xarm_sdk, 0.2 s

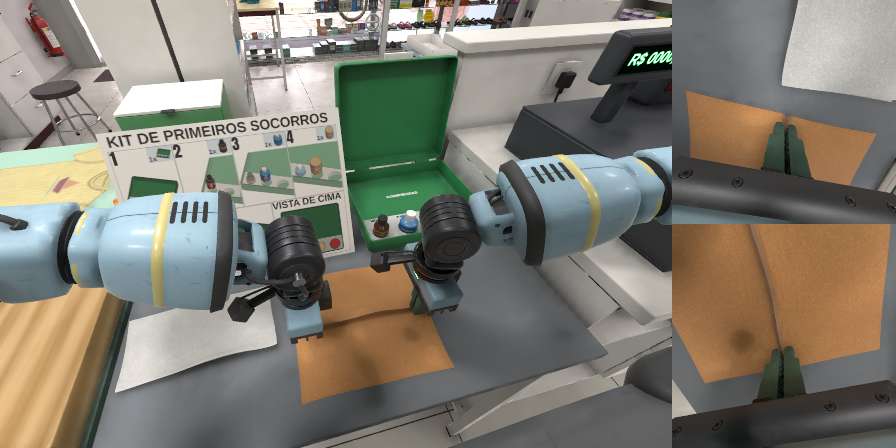R 418 -238 814, 0 -1 -100, 100 -5 0, 3. L 430 -29 814, 0 0 -100, 100 -4 0, 3. Base. Head -15 45. Camera 197 -21 1300, 68 -18 -71, -26 -97 0
right.set_servo_cartesian([418.4, -238.1, 813.5, 179.8, 0.3, 87.2])
right.set_gripper_position(21)
left.set_servo_cartesian([430.3, -29.3, 813.6, 179.9, 0.2, 87.5])
left.set_gripper_position(19)
base.move(0.0, 0.0, 0.0)
head.move(-15.1, 45.1)

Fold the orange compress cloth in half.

right.set_servo_cartesian([418.5, -238.1, 811.5, 179.9, 0.2, 87.3])
right.set_gripper_position(0)
left.set_servo_cartesian([430.7, -28.3, 811.5, 180.0, 0.2, 87.5])
left.set_gripper_position(0)
base.move(-0.1, 0.0, 0.0)
